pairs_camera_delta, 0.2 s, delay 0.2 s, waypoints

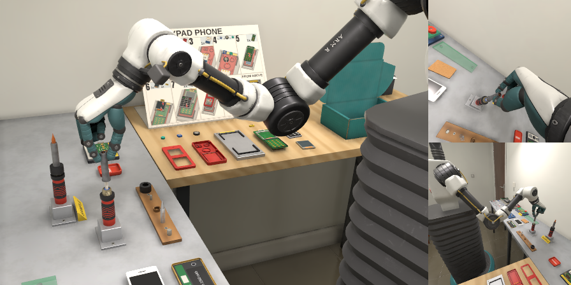R -204 22 874, -3 91 42, -93 13 -35, 2, tips 15 33 124, 16 56 126, 7 44 67, -10 42 60, -22 40 54. Base. Camera 583, 3 -90 -42

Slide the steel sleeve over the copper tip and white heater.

position x=+0 y=+17 z=+9 rotation rx=+0.1 ry=-0.1 rz=+0.6 grip=-2 thumb thumb_x=+1 thumb_y=+7 thumb_z=-2 index index_x=+1 index_y=-7 index_z=-2 middle middle_x=+0 middle_y=+0 middle_z=+0 ring ring_x=+0 ring_y=+0 ring_z=+0 little little_x=+0 little_y=+0 little_z=+0 | base forward=+0 left=+0 turn_left=+0.0
